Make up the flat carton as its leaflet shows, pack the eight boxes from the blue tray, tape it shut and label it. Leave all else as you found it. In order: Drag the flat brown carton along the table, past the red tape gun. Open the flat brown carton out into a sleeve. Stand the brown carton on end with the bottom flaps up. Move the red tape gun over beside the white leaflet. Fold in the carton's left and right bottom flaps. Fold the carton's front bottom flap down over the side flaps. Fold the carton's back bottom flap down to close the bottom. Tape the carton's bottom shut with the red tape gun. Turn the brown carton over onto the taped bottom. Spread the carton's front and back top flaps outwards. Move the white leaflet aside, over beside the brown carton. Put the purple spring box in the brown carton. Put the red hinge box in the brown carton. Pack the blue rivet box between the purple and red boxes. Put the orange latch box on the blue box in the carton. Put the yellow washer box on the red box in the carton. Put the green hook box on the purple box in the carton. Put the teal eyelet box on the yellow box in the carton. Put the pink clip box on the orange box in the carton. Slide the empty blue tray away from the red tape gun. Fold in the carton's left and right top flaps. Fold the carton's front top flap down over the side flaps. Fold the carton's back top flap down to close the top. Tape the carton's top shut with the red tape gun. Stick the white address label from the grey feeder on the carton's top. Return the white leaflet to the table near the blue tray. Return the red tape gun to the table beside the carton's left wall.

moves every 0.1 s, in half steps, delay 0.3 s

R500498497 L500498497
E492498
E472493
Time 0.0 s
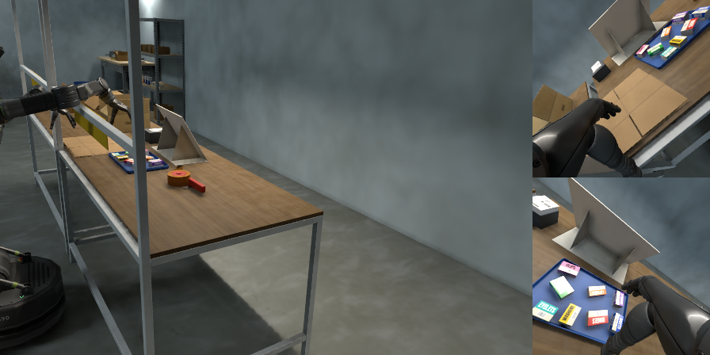C519 R323618792500600500589500545096t515488623i521606624m504606625r487607622l472604602e294571701 L219639851500600500411500455096t515512623i521394624m504394625r487393622l472396602e132632830

E442486
E409478
E380471
E359465
L499496497 E347462
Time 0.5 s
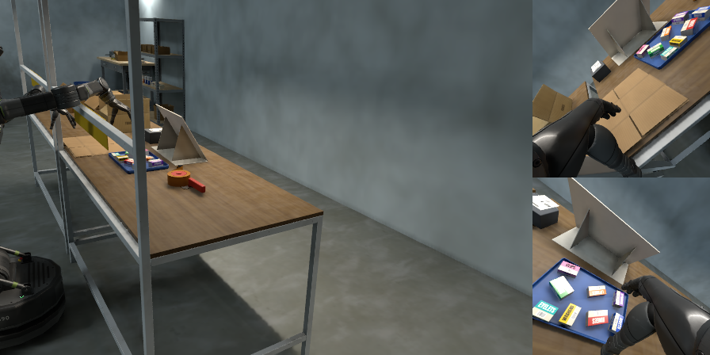C519 R323618792500600500589500545096t515488623i521606624m504606625r487607622l472604602e294571701 L219639851500600500411500455096t515512623i521394624m504394625r487393622l472396602e132632830

E344462
E351464
E368468
E395474
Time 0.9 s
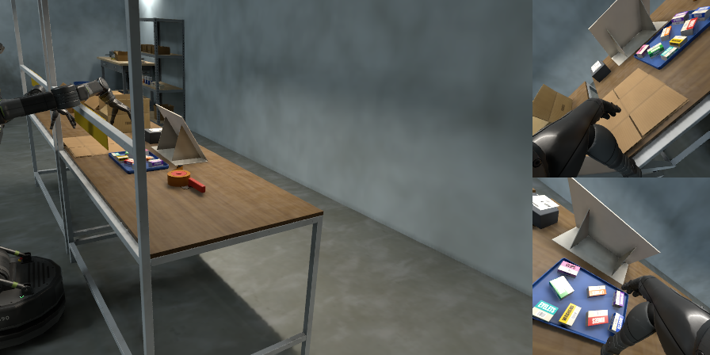C519 R323618792500600500589500545096t515488623i521606624m504606625r487607622l472604602e294571701 L219639851500600500411500455096t515512623i521394624m504394625r487393622l472396602e132632830

E428482
hold
hold
hold
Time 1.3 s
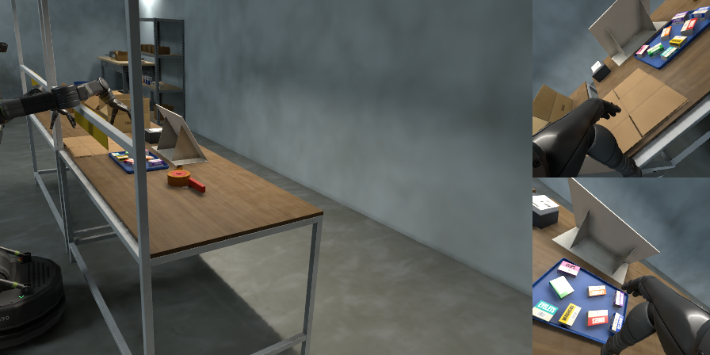C519 R323618792500600500589500545096t515488623i521606624m504606625r487607622l472604602e294571701 L219639851500600500411500455096t515512623i521394624m504394625r487393622l472396602e132632830

hold
hold
hold
hold
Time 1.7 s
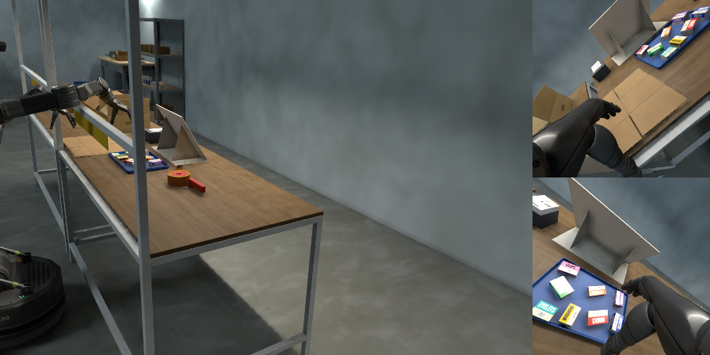C519 R323618792500600500589500545096t515488623i521606624m504606625r487607622l472604602e294571701 L219639851500600500411500455096t515512623i521394624m504394625r487393622l472396602e132632830

R501454490504500492500
R502410484507500486500
R503384479509500482500
R501388480509500482500
R504388481509500482500
R504388481509500482500
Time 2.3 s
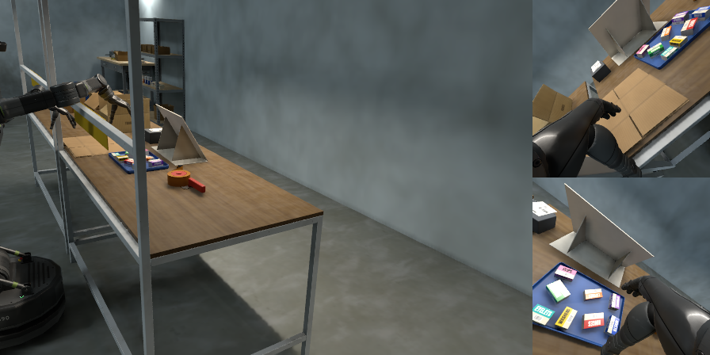C519 R324610791505600502589495544096t515488623i521606624m504606625r487607622l472604602e294567699 L219639851500600500411500455096t515512623i521394624m504394625r487393622l472396602e132632830

R504390473509500482500
R503396462508500483500
R501418437505500489500
R499440412
